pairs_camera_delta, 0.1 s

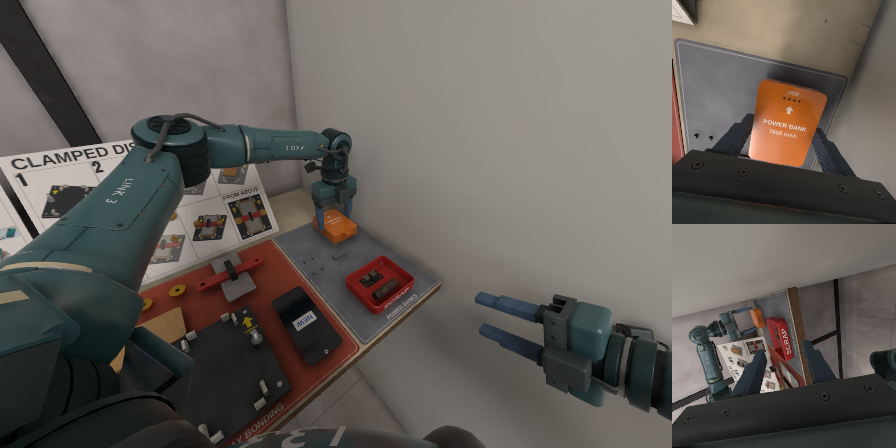R 239 145 352, -54 -7 84, 27 93 25, 50. L -5 -11 628, -1 81 59, 81 -34 48, 79. Base. Head 25 36. Camera 396, 0 -81 -58

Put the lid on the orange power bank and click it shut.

R: position x=+0 y=+0 z=+0 | L: position x=+0 y=+5 z=+3 grip=-12 | base forward=+0 left=+0 turn_left=+0.0 | head pan=-0.1 tilt=-0.1
